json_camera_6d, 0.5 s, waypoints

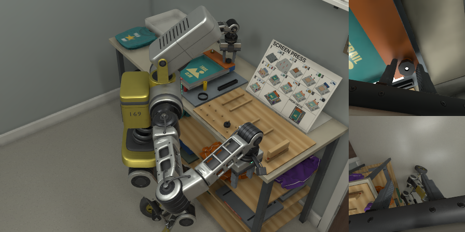R 226 213 1257, 0 75 66, -81 39 -44, 60. L 302 -312 2085, 1 75 67, 100 2 -3, 41. Base. Camera 2051, -1 -75 -66
{"right": {"position": [0.226, 0.213, 1.257], "rotation": [0.584, 0.537, -0.608, -0.812, 0.389, -0.435], "gripper": 0.060}, "left": {"position": [0.302, -0.312, 2.085], "rotation": [0.033, -0.666, 0.745, 0.999, 0.017, -0.029], "gripper": 0.041}, "base": [0.000, 0.000, 0.000]}

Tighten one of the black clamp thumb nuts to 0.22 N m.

{"right": {"position": [0.226, 0.213, 1.257], "rotation": [0.584, 0.537, -0.609, -0.812, 0.389, -0.435], "gripper": 0.060}, "left": {"position": [0.302, -0.312, 2.085], "rotation": [-0.898, -0.286, 0.334, 0.440, -0.600, 0.669], "gripper": 0.041}, "base": [0.000, 0.000, 0.000]}
